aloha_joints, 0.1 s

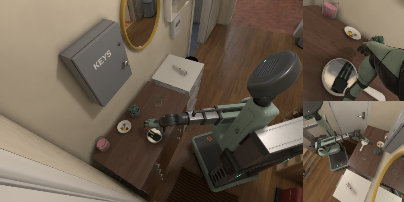R joints -84 100 71 68 -20 -66 40, 164 637 52, -4 7 -100, 68 74 3, 96, tips 15 -30 111, 21 123 112, 4 125 112, -12 124 111. Torso joints 551. Camera -317 674 1096, 58 -7 -81, -26 -96 -10
[-1.460, 1.738, 0.071, 0.068, -0.357, -1.154, 0.703, 1.00, 0.015, -0.030, 0.111, 0.021, 0.123, 0.112, 0.004, 0.125, 0.112, -0.012, 0.124, 0.111, 0.551]

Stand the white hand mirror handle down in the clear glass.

[-1.486, 1.714, 0.074, 0.071, -0.348, -1.139, 0.675, 1.00, 0.015, -0.030, 0.112, 0.021, 0.123, 0.112, 0.004, 0.124, 0.114, -0.012, 0.124, 0.111, 0.551]
